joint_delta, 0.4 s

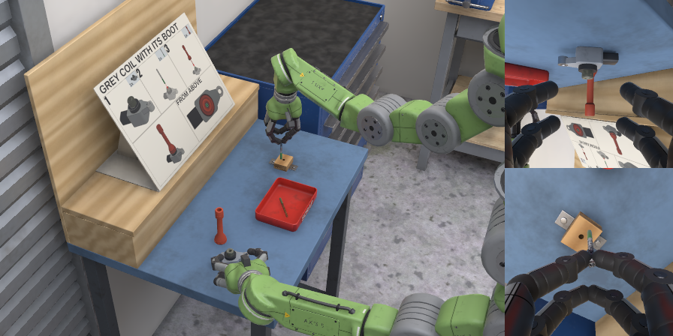R joints 35 38 15 45 141 107 86, 570 -561 109, 8 -16 -98, 90 43 0, 0, tips 18 -5 146, 18 10 146, -18 4 145, -18 -6 145. L joints -12 -10 52 42 74 -62 -148, 580 -83 94, 40 -77 -50, 89 46 0, 55, tips 19 35 147, 18 -36 146, -18 -35 146, -18 35 146. Torso joints 835. Camera 315 924 1241, 17 -75 -64, -98 -22 0

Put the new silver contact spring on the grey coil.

R424391594589450619397501t500524485i500464478m500468478r500533477 L500500500500499501500501t499500500i500499500m500499500r500501500
